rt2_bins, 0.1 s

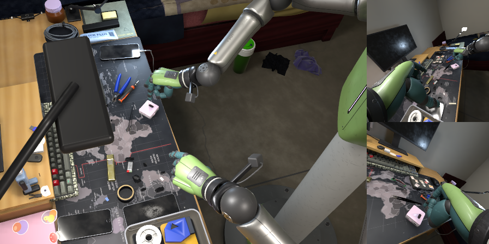R 657 -24 77, 37 15 -92, 93 -5 37, 0, tips 21 44 80, 17 48 125, 6 44 74, -10 40 66, -23 39 60. L 455 276 248, 20 -41 -89, -92 25 -31, 62, tips 15 6 124, 15 -99 125, 7 -44 74, -10 -40 66, -22 -39 60. Camera 396 734 1144, 10 -54 -83, -96 -28 7

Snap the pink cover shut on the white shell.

0 121 124 139 125 128 133 255 128 128 128 128 128 128 128 128 128 128 128 128 128 128 128 128 128 128 128 128 128 91 128 128 128 128 128 128 128 128 128 128 128 128 128 128 128
